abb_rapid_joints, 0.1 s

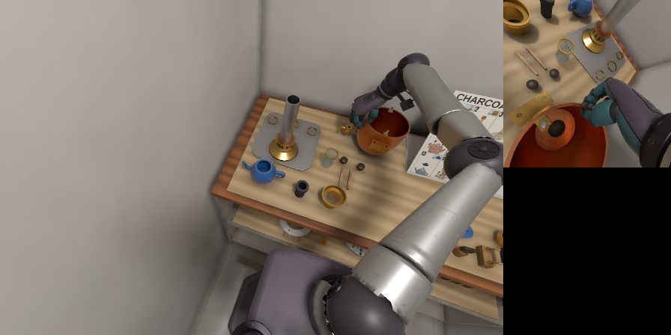R joints 25 77 66 45 -43 83 -92, 680 -3 116, 9 -28 -96, -26 92 -29, 0, tips 17 41 123, 20 54 125, 6 54 125, -12 46 121, -28 51 110. Torso joints 655. Base. Camera 8 177 765, 48 18 -86, 35 -94 0
MoveAbsJ [24.8,76.7,66.2,45.4,-43.5,82.9,-92.1], vmax, fine, tool0;
g_MoveTo 0.0;
Set_thumb [17.0,40.6,122.9];
Set_index [20.0,54.4,125.3];
Set_middle [6.0,53.7,125.4];
Set_ring [-11.8,46.4,120.6];
Set_little [-27.6,50.7,109.6];
Set_torso [655.3];
Set_base [0.0,0.0,0.0];

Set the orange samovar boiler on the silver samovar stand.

MoveAbsJ [24.5,75.2,66.0,45.6,-43.5,83.7,-91.5], vmax, fine, tool0;
Set_thumb [19.5,72.0,105.2];
Set_index [19.0,32.4,114.3];
Set_middle [5.0,41.7,118.5];
Set_ring [-11.6,44.4,119.6];
Set_little [-27.5,50.7,109.6];
Set_base [0.0,-0.2,0.0];
